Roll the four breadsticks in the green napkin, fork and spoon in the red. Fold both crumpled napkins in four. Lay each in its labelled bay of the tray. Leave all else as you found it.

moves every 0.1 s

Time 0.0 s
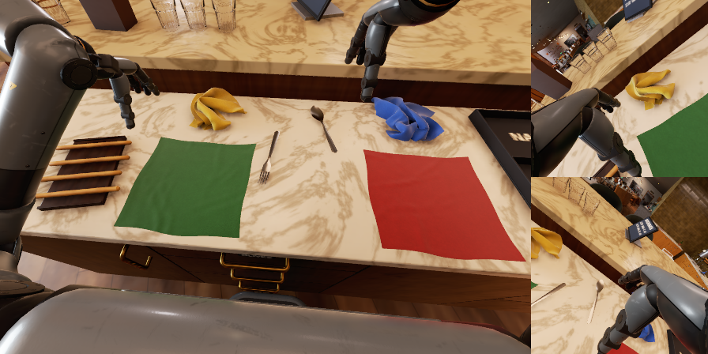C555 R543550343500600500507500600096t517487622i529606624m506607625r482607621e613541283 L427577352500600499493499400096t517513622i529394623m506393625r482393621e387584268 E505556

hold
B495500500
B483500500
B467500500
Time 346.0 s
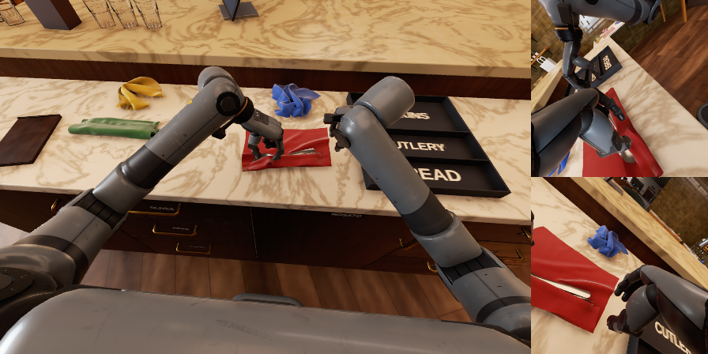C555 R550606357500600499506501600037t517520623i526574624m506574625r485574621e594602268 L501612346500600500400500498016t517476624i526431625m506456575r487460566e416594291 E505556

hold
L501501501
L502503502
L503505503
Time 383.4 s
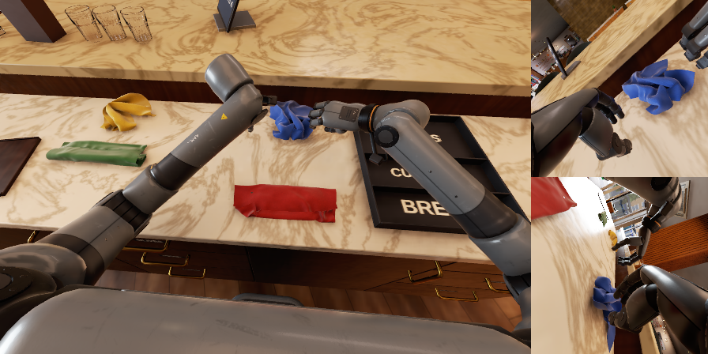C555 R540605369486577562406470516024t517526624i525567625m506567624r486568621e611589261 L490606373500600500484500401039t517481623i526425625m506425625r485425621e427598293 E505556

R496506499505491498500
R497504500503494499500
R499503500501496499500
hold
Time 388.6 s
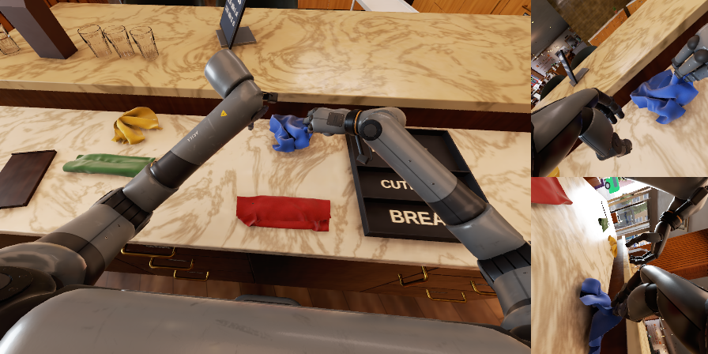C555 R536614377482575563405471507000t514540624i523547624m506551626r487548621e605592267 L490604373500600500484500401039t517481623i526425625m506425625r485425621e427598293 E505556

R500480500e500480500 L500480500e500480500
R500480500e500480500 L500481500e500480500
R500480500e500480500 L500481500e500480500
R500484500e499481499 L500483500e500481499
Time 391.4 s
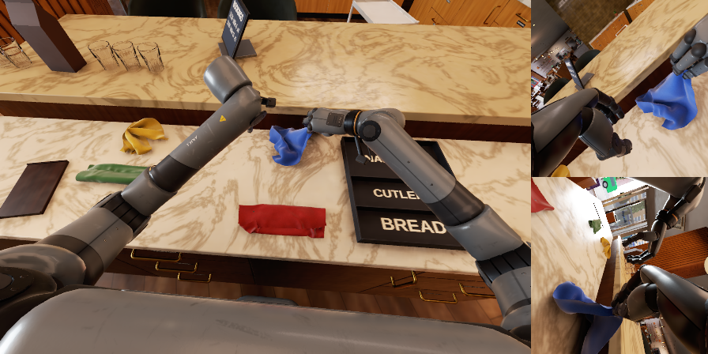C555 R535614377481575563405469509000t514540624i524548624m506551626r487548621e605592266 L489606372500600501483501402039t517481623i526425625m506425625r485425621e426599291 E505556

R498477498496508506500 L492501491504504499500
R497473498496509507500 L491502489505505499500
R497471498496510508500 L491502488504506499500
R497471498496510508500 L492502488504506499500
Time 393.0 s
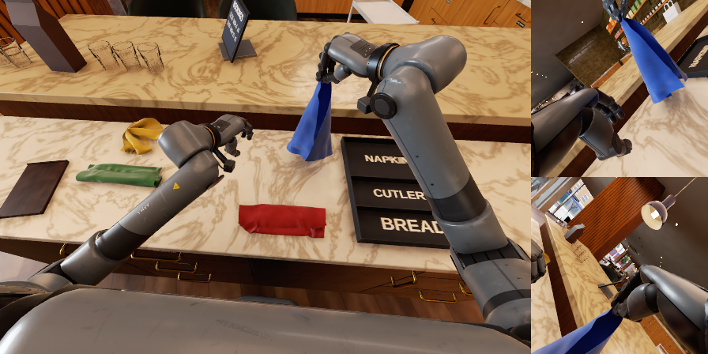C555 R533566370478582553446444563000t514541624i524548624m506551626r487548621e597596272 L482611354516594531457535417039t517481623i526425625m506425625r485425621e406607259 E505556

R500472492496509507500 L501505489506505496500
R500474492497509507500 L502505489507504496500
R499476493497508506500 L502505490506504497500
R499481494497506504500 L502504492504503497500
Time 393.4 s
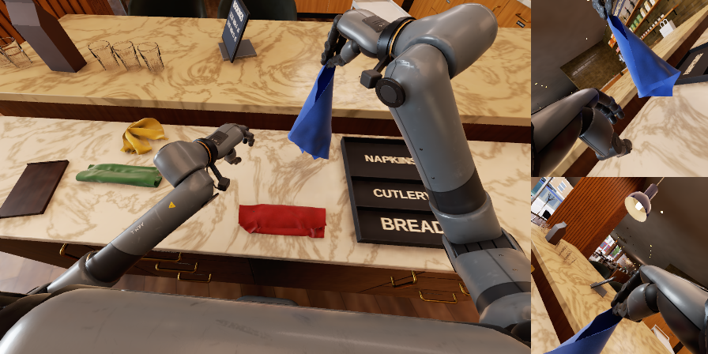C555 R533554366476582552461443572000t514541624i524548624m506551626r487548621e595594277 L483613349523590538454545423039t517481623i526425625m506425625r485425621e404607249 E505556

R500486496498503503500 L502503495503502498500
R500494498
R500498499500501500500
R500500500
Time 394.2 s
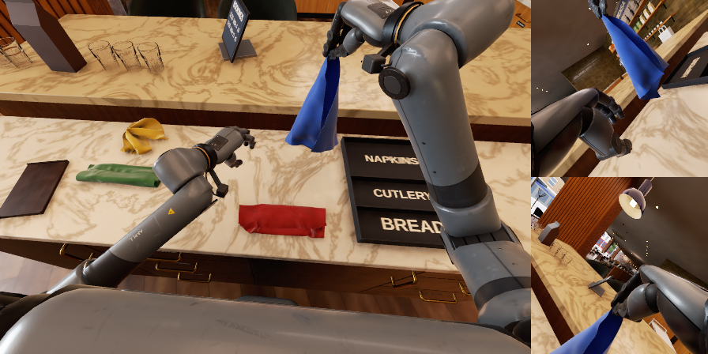C555 R533551365476582551465443575000t514541624i524548624m506551626r487548621e594593279 L484614348525588540453547425039t517481623i526425625m506425625r485425621e404608246 E505556

E482477
E470461
E468459
hold
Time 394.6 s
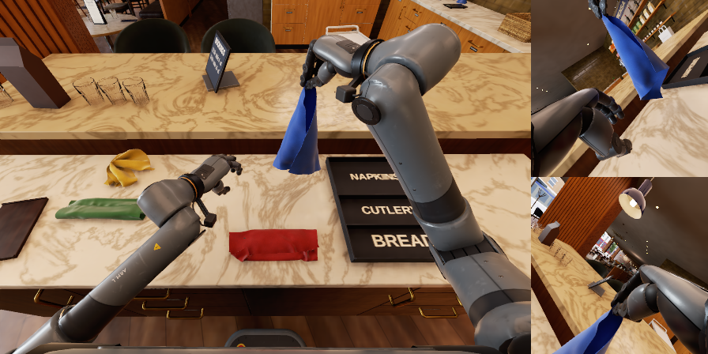C548 R520553366471582549458443571000t514541624i524548624m506551626r487548621e589595286 L473616344521588543461547421039t517481623i526425625m506425625r485425621e403610235 E499549

hold
hold
hold
hold
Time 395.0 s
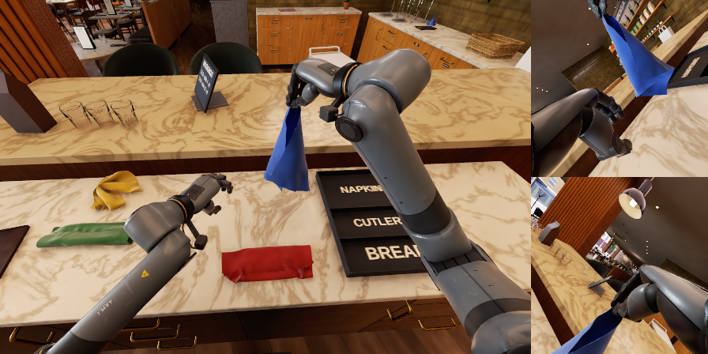C545 R515554366470582548455443569000t514541624i524548624m506551626r487548621e587596289 L469617342519588543464547420039t517481623i526425625m506425625r485425621e403611231 E497546

hold
hold
hold
hold
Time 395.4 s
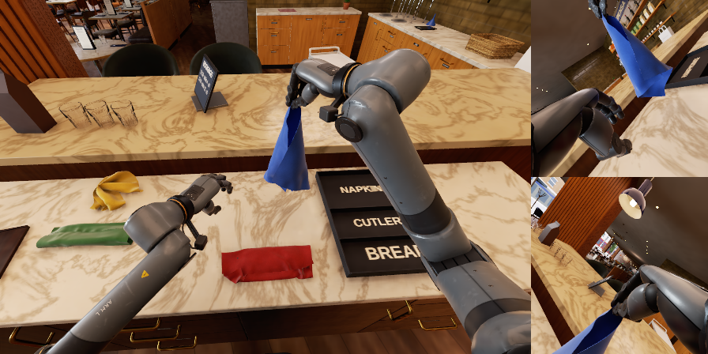C545 R515554366470582548455443569000t514541624i524548624m506551626r487548621e587596289 L469617342519588543464547420039t517481623i526425625m506425625r485425621e403611231 E497546

hold
hold
hold
hold
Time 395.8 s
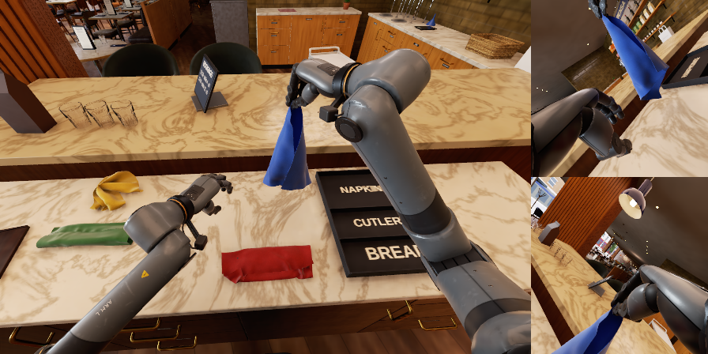C545 R515554366470582548455443569000t514541624i524548624m506551626r487548621e587596289 L469617342519588543464547420039t517481623i526425625m506425625r485425621e403611231 E497546

hold
hold
hold
hold
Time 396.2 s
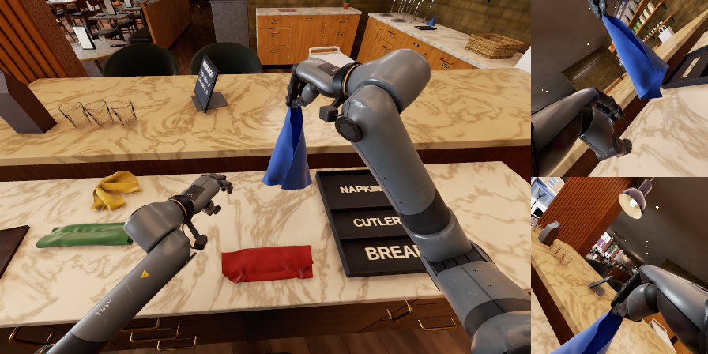C545 R515554366470582548455443569000t514541624i524548624m506551626r487548621e587596289 L469617342519588543464547420039t517481623i526425625m506425625r485425621e403611231 E497546

hold
hold
hold
hold
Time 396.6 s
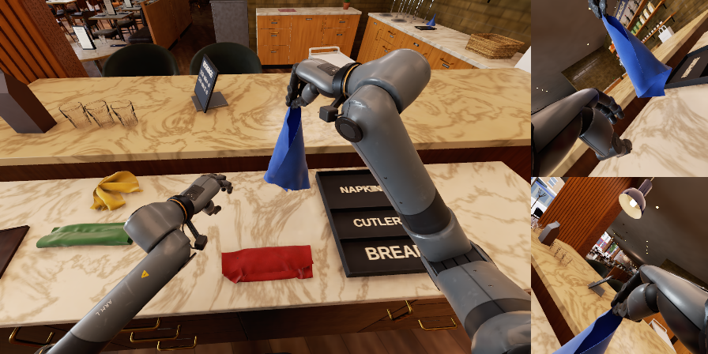C545 R515554366470582548455443569000t514541624i524548624m506551626r487548621e587596289 L469617342519588543464547420039t517481623i526425625m506425625r485425621e403611231 E497546

hold
hold
hold
hold
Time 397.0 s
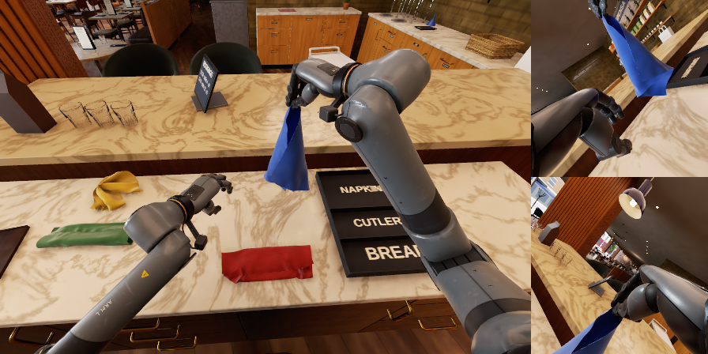C545 R515554366470582548455443569000t514541624i524548624m506551626r487548621e587596289 L469617342519588543464547420039t517481623i526425625m506425625r485425621e403611231 E497546

hold
hold
hold
hold
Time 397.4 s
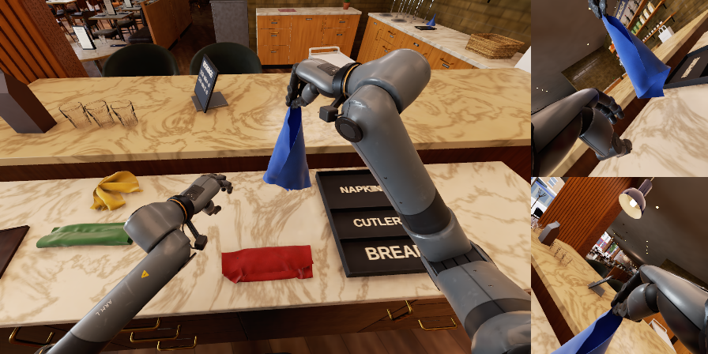C545 R515554366470582548455443569000t514541624i524548624m506551626r487548621e587596289 L469617342519588543464547420039t517481623i526425625m506425625r485425621e403611231 E497546

hold
hold
hold
hold
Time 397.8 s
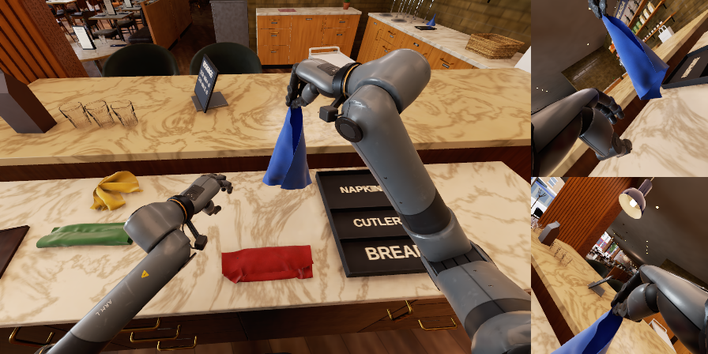C545 R515554366470582548455443569000t514541624i524548624m506551626r487548621e587596289 L469617342519588543464547420039t517481623i526425625m506425625r485425621e403611231 E497546

hold
hold
hold
hold
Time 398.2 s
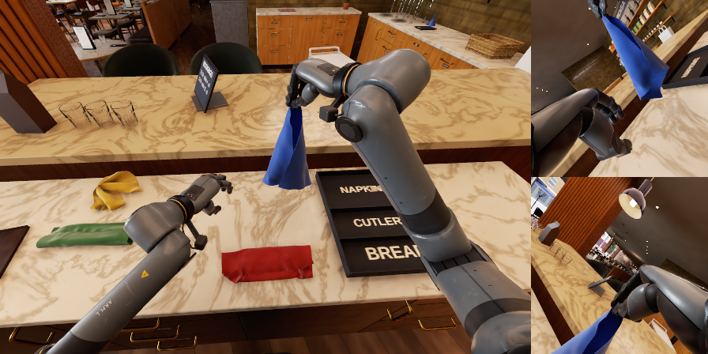C545 R515554366470582548455443569000t514541624i524548624m506551626r487548621e587596289 L469617342519588543464547420039t517481623i526425625m506425625r485425621e403611231 E497546

hold
hold
hold
hold
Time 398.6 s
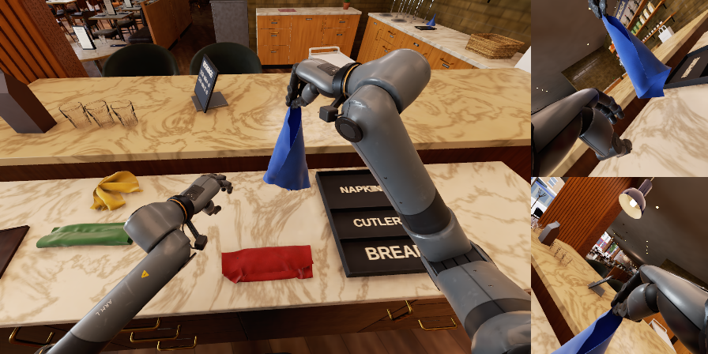C545 R515554366470582548455443569000t514541624i524548624m506551626r487548621e587596289 L469617342519588543464547420039t517481623i526425625m506425625r485425621e403611231 E497546

hold
hold
hold
hold
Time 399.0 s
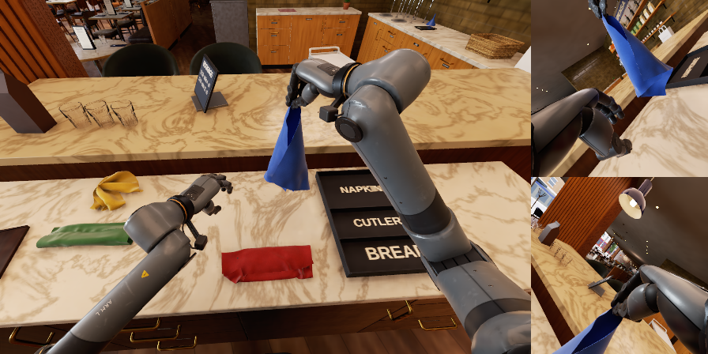C545 R515554366470582548455443569000t514541624i524548624m506551626r487548621e587596289 L469617342519588543464547420039t517481623i526425625m506425625r485425621e403611231 E497546

hold
hold
hold
hold
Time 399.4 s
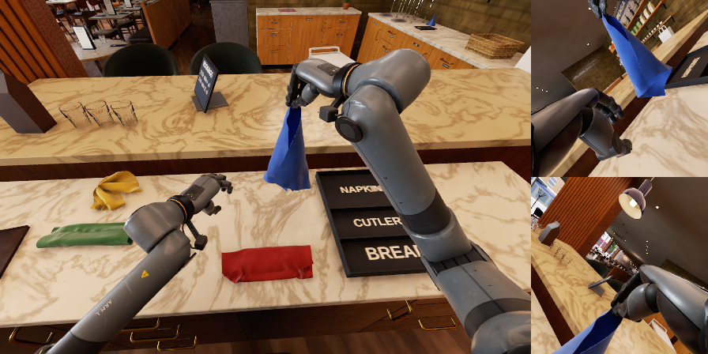C545 R515554366470582548455443569000t514541624i524548624m506551626r487548621e587596289 L469617342519588543464547420039t517481623i526425625m506425625r485425621e403611231 E497546

hold
hold
hold
hold
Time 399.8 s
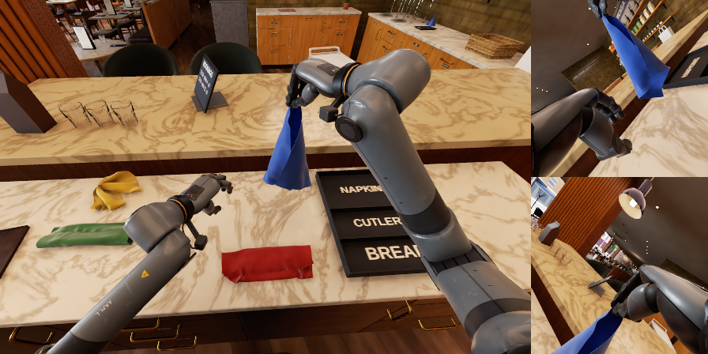C545 R515554366470582548455443569000t514541624i524548624m506551626r487548621e587596289 L469617342519588543464547420039t517481623i526425625m506425625r485425621e403611231 E497546

hold
hold
hold
hold
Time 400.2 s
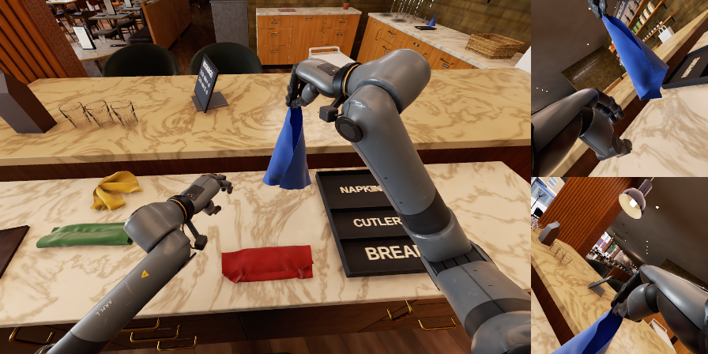C545 R515554366470582548455443569000t514541624i524548624m506551626r487548621e587596289 L469617342519588543464547420039t517481623i526425625m506425625r485425621e403611231 E497546

hold
hold
hold
hold
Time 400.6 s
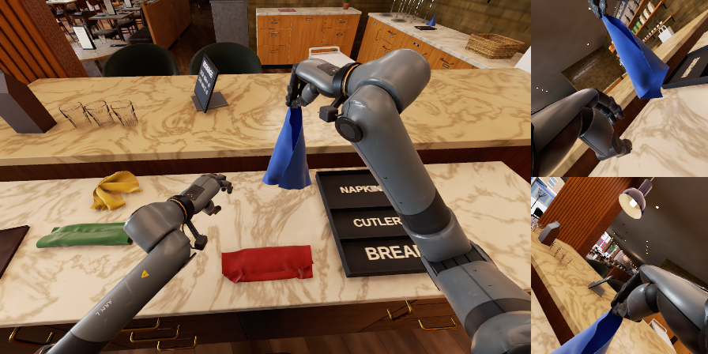C545 R515554366470582548455443569000t514541624i524548624m506551626r487548621e587596289 L469617342519588543464547420039t517481623i526425625m506425625r485425621e403611231 E497546

hold
hold
hold
hold
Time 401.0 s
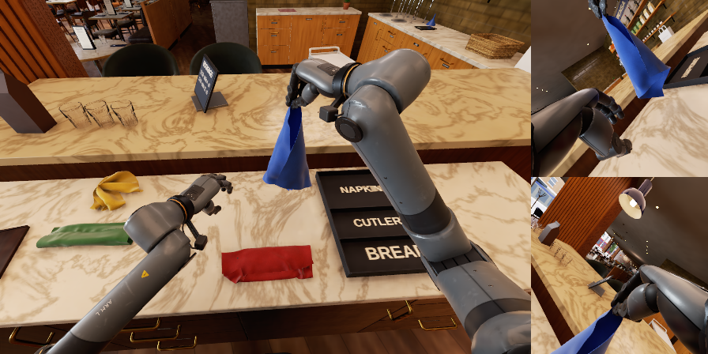C545 R515554366470582548455443569000t514541624i524548624m506551626r487548621e587596289 L469617342519588543464547420039t517481623i526425625m506425625r485425621e403611231 E497546

hold
hold
hold
hold
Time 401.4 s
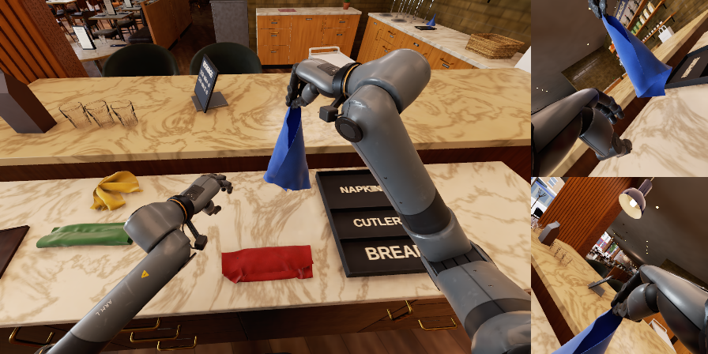C545 R515554366470582548455443569000t514541624i524548624m506551626r487548621e587596289 L469617342519588543464547420039t517481623i526425625m506425625r485425621e403611231 E497546

hold
hold
hold
hold
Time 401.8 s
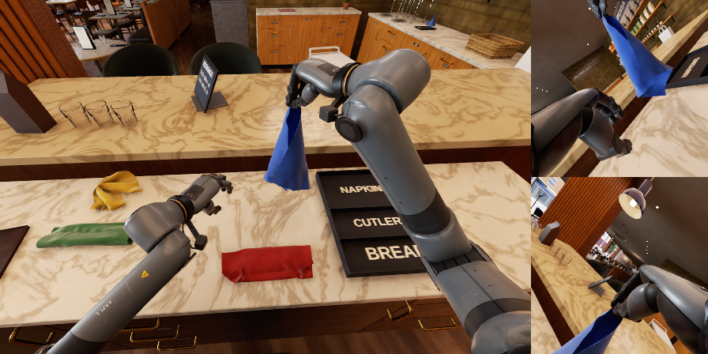C545 R515554366470582548455443569000t514541624i524548624m506551626r487548621e587596289 L469617342519588543464547420039t517481623i526425625m506425625r485425621e403611231 E497546

hold
hold
hold
hold
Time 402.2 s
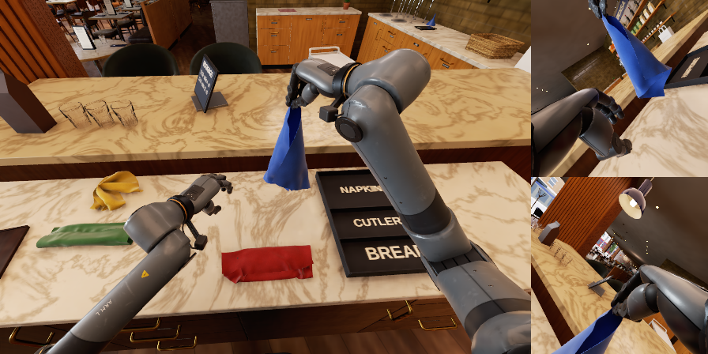C545 R515554366470582548455443569000t514541624i524548624m506551626r487548621e587596289 L469617342519588543464547420039t517481623i526425625m506425625r485425621e403611231 E497546

hold
hold
hold
hold
